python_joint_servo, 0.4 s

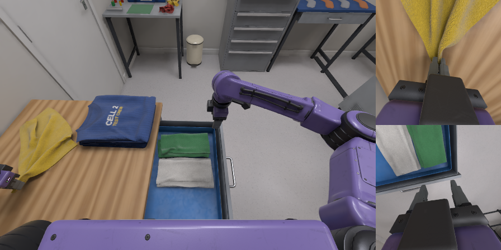R joints 82 39 94 103 -68 -107 9, 508 -118 955, 10 0 -99, 99 -3 10, 60. L joints 120 126 57 103 -86 -100 11, 256 657 867, 1 16 -99, -5 -99 -16, 7. Torso joints 778. Base. Head 0 56. Camera 122 0 1482, 56 0 -83, 0 -100 0
right.servo_j([1.434, 0.680, 1.643, 1.798, -1.182, -1.860, 0.163])
right.gripper.move(0.060)
left.servo_j([2.086, 2.206, 1.002, 1.795, -1.506, -1.744, 0.185])
left.gripper.move(0.007)
torso.move(0.778)
base.move(0.000, 0.000, 0.000)
head.move(0.000, 0.976)

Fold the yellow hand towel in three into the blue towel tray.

right.servo_j([1.436, 0.686, 1.643, 1.810, -1.181, -1.861, 0.170])
left.servo_j([2.084, 2.214, 1.008, 1.800, -1.506, -1.746, 0.181])
base.move(-0.054, 0.000, 0.000)
